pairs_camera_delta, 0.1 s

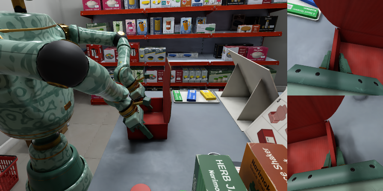R 23 153 691, 58 74 33, -2 42 -91, 9. L 33 53 890, 62 72 29, -8 43 -90, 26. Base. Camera 1301, -3 -91 -41

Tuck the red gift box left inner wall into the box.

R: position x=+2 y=+4 z=+2 rotation rx=-0.1 ry=+0.1 rz=-1.4 grip=-9 | L: position x=+3 y=+11 z=+21 rotation rx=+3.3 ry=-1.6 rz=+0.9 grip=-10 | base forward=+0 left=+0 turn_left=+0.0
